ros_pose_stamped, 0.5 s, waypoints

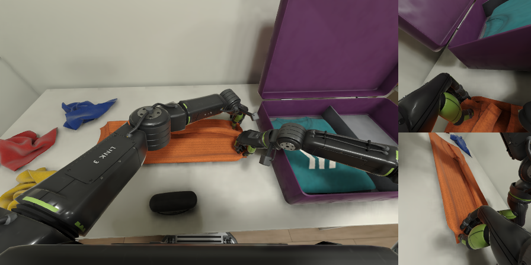R 415 -180 18, 2 -1 -100, 67 75 1, 6, tips 15 36 125, 20 60 125, 3 55 126, -13 50 122, -28 51 109. L 578 -186 17, -1 0 -100, -74 67 1, 14, tips 14 -19 125, 21 -47 125, 4 -47 126, -12 -50 122, -28 -52 109. Base. Head 0 52. Camera 95 -1 561, 62 0 -79, 0 -100 0
right_pose: {position: {x: 0.4154, y: -0.1801, z: 0.0179}, orientation: {x: 0.356, y: 0.934, z: -0.002, w: 0.013}}
right_gripper: {position: 0.0063}
right_thumb: {thumb_x: 0.0147, thumb_y: 0.0361, thumb_z: 0.1247}
right_index: {index_x: 0.0204, index_y: 0.0604, index_z: 0.1254}
right_middle: {middle_x: 0.0034, middle_y: 0.0545, middle_z: 0.1263}
right_ring: {ring_x: -0.0129, ring_y: 0.0498, ring_z: 0.1220}
right_little: {little_x: -0.0276, little_y: 0.0508, little_z: 0.1093}
left_pose: {position: {x: 0.5777, y: -0.1862, z: 0.0165}, orientation: {x: 0.407, y: -0.913, z: -0.002, w: 0.004}}
left_gripper: {position: 0.0137}
left_thumb: {thumb_x: 0.0141, thumb_y: -0.0185, thumb_z: 0.1246}
left_index: {index_x: 0.0209, index_y: -0.0475, index_z: 0.1246}
left_middle: {middle_x: 0.0038, middle_y: -0.0470, middle_z: 0.1257}
left_ring: {ring_x: -0.0124, ring_y: -0.0496, ring_z: 0.1219}
left_little: {little_x: -0.0280, little_y: -0.0515, little_z: 0.1094}
base: {forward: 0.0000, left: 0.0000, turn_left: 0.000}
head: {pan: 0.001, tilt: 0.906}

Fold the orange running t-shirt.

right_pose: {position: {x: 0.4136, y: -0.1823, z: 0.0115}, orientation: {x: 0.357, y: 0.934, z: -0.005, w: 0.009}}
right_gripper: {position: 0.0000}
right_thumb: {thumb_x: 0.0197, thumb_y: 0.0760, thumb_z: 0.1045}
right_index: {index_x: 0.0195, index_y: 0.0397, index_z: 0.1166}
right_middle: {middle_x: 0.0048, middle_y: 0.0418, middle_z: 0.1196}
right_ring: {ring_x: -0.0129, ring_y: 0.0502, ring_z: 0.1219}
right_little: {little_x: -0.0278, little_y: 0.0516, little_z: 0.1092}
left_pose: {position: {x: 0.5782, y: -0.1856, z: 0.0108}, orientation: {x: 0.408, y: -0.913, z: 0.001, w: 0.004}}
left_gripper: {position: 0.0000}
left_thumb: {thumb_x: 0.0193, thumb_y: -0.0677, thumb_z: 0.1066}
left_index: {index_x: 0.0179, index_y: -0.0269, index_z: 0.1137}
left_middle: {middle_x: 0.0051, middle_y: -0.0355, middle_z: 0.1196}
left_ring: {ring_x: -0.0123, ring_y: -0.0469, ring_z: 0.1218}
left_little: {little_x: -0.0278, little_y: -0.0489, little_z: 0.1093}
head: {pan: -0.001, tilt: 0.907}
